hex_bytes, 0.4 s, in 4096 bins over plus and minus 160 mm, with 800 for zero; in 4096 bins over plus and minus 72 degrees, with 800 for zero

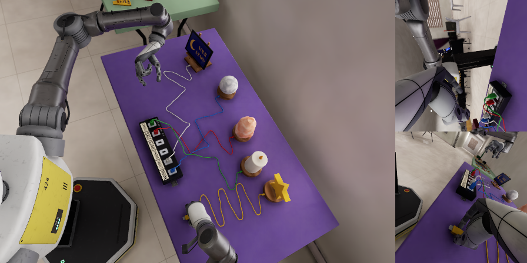R 91 1014 96, -5 100 -2, -28 0 96, 8, tips 16 33 135, 17 67 136, 6 47 80, -11 44 72. L -92 827 604, 32 52 -79, 92 3 40, 26, tips 14 -21 134, 16 -80 135, 6 -47 80, -11 -43 71. Camera 1030, 11 90 42, 99 -12 0

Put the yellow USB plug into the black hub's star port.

7E28027F3800A4E804FFF80683C7E980B7AD7E18077FF7E08008007E8800800800800800800C0B800800800800800800800800800800800800
